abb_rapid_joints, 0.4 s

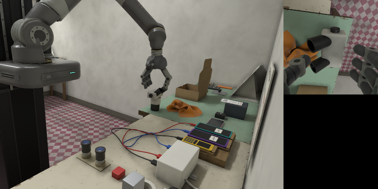R joints -74 38 -35 103 -123 -49 33, 438 455 912, 2 21 -98, -99 11 0, 87, tips 0 -54 176, 30 54 178, 0 56 178, -30 54 178. Torso joints 752. Camera 751 -535 1146, -36 89 -28, 92 39 7
MoveAbsJ [-73.7,38.2,-34.9,103.3,-122.6,-49.5,33.1], vmax, fine, tool0;
g_MoveTo 86.7;
Set_thumb [0.0,-54.4,176.2];
Set_index [30.3,54.5,178.3];
Set_middle [0.0,55.6,178.0];
Set_ring [-30.3,54.5,178.3];
Set_torso [752.2];

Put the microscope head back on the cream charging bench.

MoveAbsJ [-72.2,41.5,-32.1,104.5,-119.7,-44.5,27.9], vmax, fine, tool0;
g_MoveTo 87.9;
Set_thumb [0.0,-56.9,176.1];
Set_index [30.3,54.7,177.3];
Set_middle [0.0,54.5,178.3];
Set_ring [-30.3,53.8,178.3];
